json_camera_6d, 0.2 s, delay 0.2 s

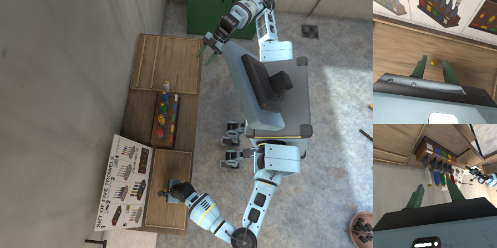R 82 -330 1132, -58 69 44, 68 71 -21, 56. L -114 351 1174, -51 21 83, 10 -95 31, 40. Base. Camera 1282, 2 -31 -95
{"right": {"position": [0.082, -0.330, 1.132], "rotation": [0.456, -0.180, 0.872, 0.678, 0.705, -0.208], "gripper": 0.056}, "left": {"position": [-0.114, 0.351, 1.174], "rotation": [-0.852, -0.242, -0.464, 0.102, -0.947, 0.305], "gripper": 0.040}, "base": [0.000, 0.000, 0.000]}

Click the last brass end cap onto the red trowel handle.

{"right": {"position": [0.082, -0.330, 1.133], "rotation": [0.456, -0.181, 0.871, 0.678, 0.705, -0.209], "gripper": 0.056}, "left": {"position": [-0.115, 0.354, 1.186], "rotation": [-0.851, -0.242, -0.466, 0.101, -0.946, 0.307], "gripper": 0.040}, "base": [0.000, 0.000, 0.000]}
